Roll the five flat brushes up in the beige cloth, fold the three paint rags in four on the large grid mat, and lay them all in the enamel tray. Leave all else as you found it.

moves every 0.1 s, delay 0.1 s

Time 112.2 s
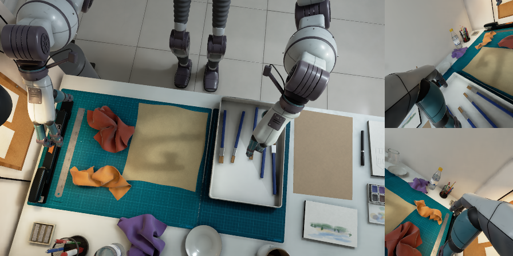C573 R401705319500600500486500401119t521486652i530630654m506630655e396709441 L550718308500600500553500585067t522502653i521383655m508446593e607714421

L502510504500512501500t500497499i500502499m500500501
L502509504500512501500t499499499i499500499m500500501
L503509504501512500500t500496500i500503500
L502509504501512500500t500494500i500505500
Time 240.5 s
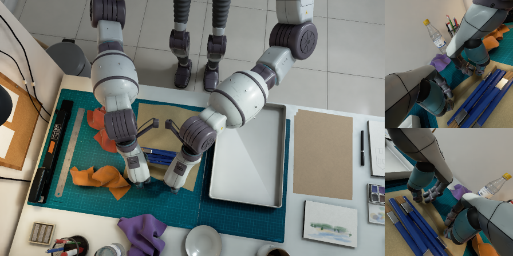C573 R457755287499600502516502401004t521546653i530571654m506572654e424712420 L484753282501600502544498590005t522454652i530430654m506427654e580699384

Lt500500501i500501500m500502500
Rt501506498i500496499 Lt500497499i500502499m500501499
Rt499491503i500503502m500502502 Lt501493498i500505499m500502499
Rt499495503i500501502m500499502 Lt500500501i500500501m500502501
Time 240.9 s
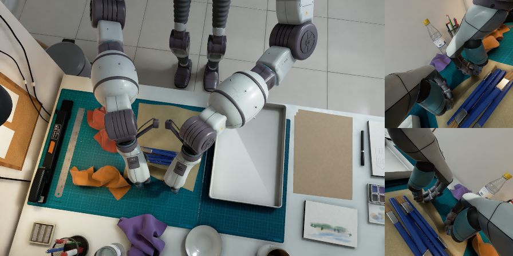C573 R457756286499600502516502401000t522555650i530569653m506568652e424712420 L484753282501600502544498590002t522452652i530431654m506429654e580699384

Rt500498502i500500502 Lt499501502i500500502m500503501
Rt500503501i500497501m500496501 Lt499500502i500502501m500503501
Rt500504500i500496500m500495500 Lt500496500i500505500m500505500
Rt500505500i500494500m500495500 Lt500495500i500506500m500505500
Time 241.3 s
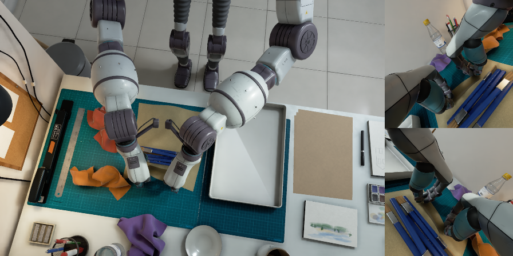C573 R457755286499600502516502401000t521550653i530568655m506567655e424712420 L484753282501600502544498590000t521451654i530432655m506432654e580699384

Ri500494499m500495499 Lt500494500i500506499m500505500
Rt501504499i500496499m500499500 Lt500495499i500504499m500501500
Rt502513496i499491497m500496498 Lt501488496i499509497m500503498
Rt503520493i499488495m500494497 Lt502481493i499513495m500505497
